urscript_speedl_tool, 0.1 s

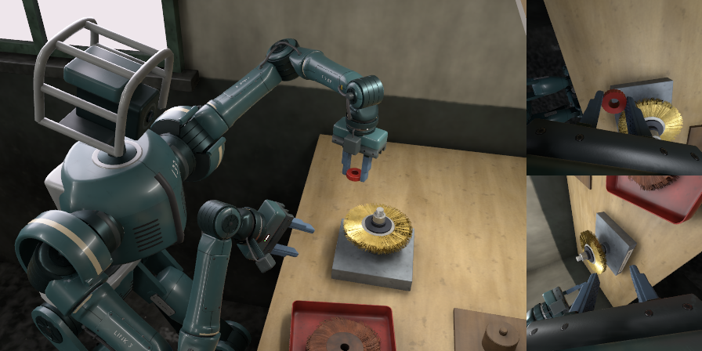R 60 803 845, 71 60 37, -53 80 -27, 50. L 199 796 1061, -2 100 0, 81 2 -58, 35. Base. Camera 1800, -1 60 80, 100 2 0

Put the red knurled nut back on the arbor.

speedl(in_tool([0.000, 0.000, 0.000, 0.00, 0.00, 0.00]), a=5) # right
rq_move(139) # right
speedl(in_tool([-0.176, 0.161, -0.069, 0.01, -0.02, -1.43]), a=5) # left
rq_move(255) # left
set_base([0.000, 0.000, 0.00])
